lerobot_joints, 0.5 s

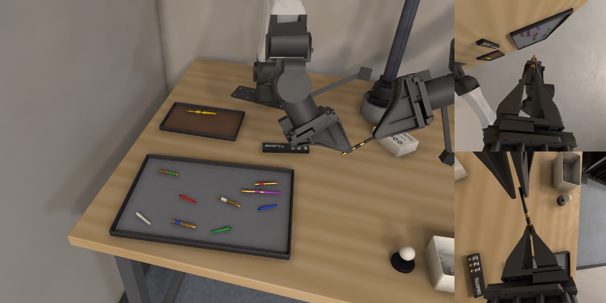R joints 26 2 119 33 60 90, 328 -34 915, 12 61 -78, 81 39 43, 6. L joints 51 -25 150 -16 81 -38, 290 17 935, 46 -82 -33, 81 24 53, 16. Camera 958 12 1398, -69 -33 -64, -43 90 0
{"right_j1.pos": 25.7, "right_j2.pos": 2.0, "right_j3.pos": 118.9, "right_j4.pos": 33.4, "right_j5.pos": 60.0, "right_j6.pos": 90.0, "right_grip.pos": 7, "left_j1.pos": 50.8, "left_j2.pos": -24.6, "left_j3.pos": 150.3, "left_j4.pos": -16.1, "left_j5.pos": 80.7, "left_j6.pos": -37.7, "left_grip.pos": 22}

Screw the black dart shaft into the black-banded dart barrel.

{"right_j1.pos": 25.7, "right_j2.pos": 2.0, "right_j3.pos": 118.9, "right_j4.pos": 33.4, "right_j5.pos": 60.0, "right_j6.pos": 90.0, "right_grip.pos": 1, "left_j1.pos": 50.8, "left_j2.pos": -24.6, "left_j3.pos": 150.3, "left_j4.pos": -18.6, "left_j5.pos": 93.8, "left_j6.pos": 18.2, "left_grip.pos": 22}
